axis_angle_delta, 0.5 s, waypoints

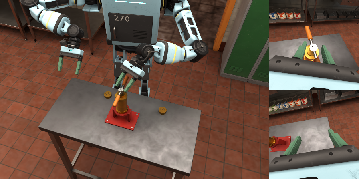R 462 -282 232, 74 -9 -67, -12 -99 1, 88. L 564 23 263, 66 -46 -59, -57 -82 0, 46. Base. Camera 1328 171 1140, -65 -7 -76, -13 99 1

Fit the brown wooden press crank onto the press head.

right position: 0.0 0.0 0.0
left position: -4.7 3.3 6.9; rotation: 0.46 0.87 -0.18 0.2
base: 0.0 0.0 0.0
